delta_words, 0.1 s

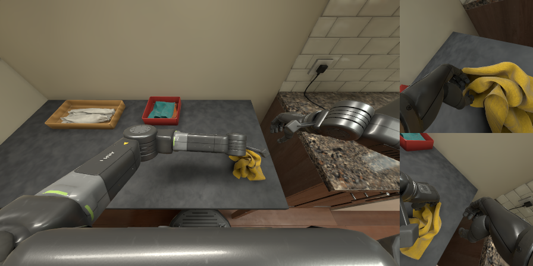R 300 420 307, 0 100 0, -14 0 99, 32, tips 15 24 124, 21 70 126, 4 70 126, -13 71 122, -27 73 109. L 168 574 330, 0 100 0, -34 0 -94, 31, tips 15 -24 124, 21 -70 126, 4 -70 125, -12 -70 121, -28 -72 110. Base. Head 0 53. Camera 592, 0 80 60, 100 0 0

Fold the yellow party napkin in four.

R right 0t500500500i500500500m500500500r500500500l500500500 L right 0 close 11t500495500i500506500m500505500r500504500l500505500 B500500500
